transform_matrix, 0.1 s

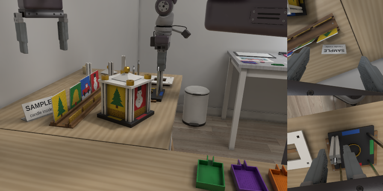R 400 51 107, 0 -1 -100, -60 80 -1, 32. L 398 504 216, 0 0 -100, 0 100 0, 94. Base. Camera -269 774 314, 69 -65 -32, -68 -73 3
right matrix: -0.800 -0.600 0.003 0.400 -0.600 0.800 -0.006 0.051 0.001 -0.006 -1.000 0.107; gripper: 0.032
left matrix: -1.000 0.000 -0.002 0.398 0.000 1.000 -0.002 0.504 0.002 -0.002 -1.000 0.216; gripper: 0.094
base: 0.000 0.000 0.000

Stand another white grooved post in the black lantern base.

right matrix: -0.800 -0.600 0.003 0.400 -0.600 0.800 -0.004 0.051 0.000 -0.005 -1.000 0.119
left matrix: -1.000 0.000 -0.001 0.398 0.000 1.000 -0.001 0.504 0.001 -0.001 -1.000 0.216
